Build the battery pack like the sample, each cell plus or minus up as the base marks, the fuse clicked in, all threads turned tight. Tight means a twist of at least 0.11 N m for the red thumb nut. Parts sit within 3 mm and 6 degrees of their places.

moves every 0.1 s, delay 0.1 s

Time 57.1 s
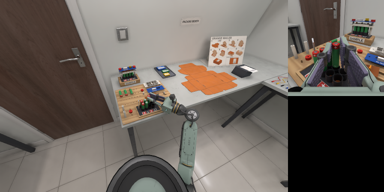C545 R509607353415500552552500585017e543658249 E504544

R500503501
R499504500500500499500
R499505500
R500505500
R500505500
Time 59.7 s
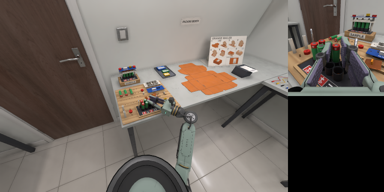C545 R510611353415500552552500585022e542659248 E504544

R497460503497501498500
R492464508492503494500
R486477514487506490500
R482492520483508487500
R479503523481509485500
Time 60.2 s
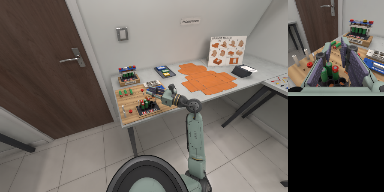C545 R506595357419518555557505582022e565641257 E504544

R477510524479510483500
R477514525479510483500
R477516526478510483500
R477516526479510483500
R477516526479510482500
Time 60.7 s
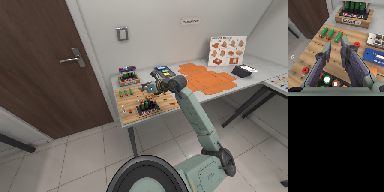C545 R495600369437557553571514569022e577616275 E504544

R476515526479510482500
R476516527478510482500
R476516527478510482500
R476517527479509482500
R476517527480509483500
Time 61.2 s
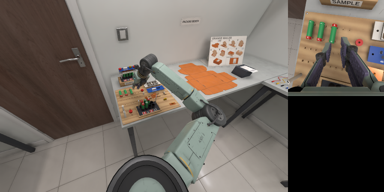C545 R482609383469590531586512550022e564585307 E504544

R478516526481509484500
R482513521484508486500
R487510513489505491500
R493506508494503495500
R497504505497501497500
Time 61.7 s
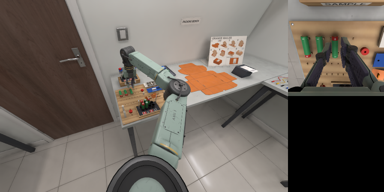C545 R472616394497600503594502535022e533573327 E504544

R499502502499500498500
hold
hold
hold
R499508500500499500500
